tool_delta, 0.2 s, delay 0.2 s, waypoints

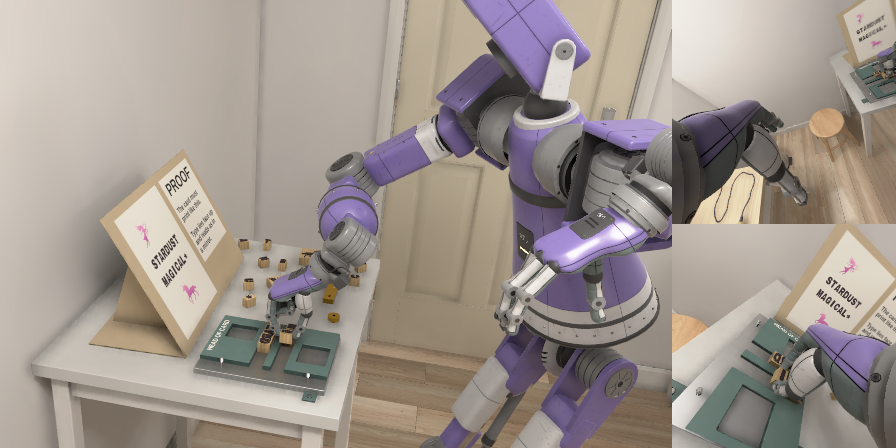R -38 691 1054, 0 100 0, -99 0 17, 9, tips 16 30 124, 15 64 125, 6 44 63, -10 42 57. L 282 384 658, 0 100 0, 99 0 15, 96, tips 15 12 123, 21 -106 124, 4 -106 125, -13 -107 122. Base. Camera 747, 3 40 91, 100 -8 0

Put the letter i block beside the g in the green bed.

R498500518501500500491t501512497i502489497m500500500r500500500 L501501501500500500500i500500500m500500500 B500501500
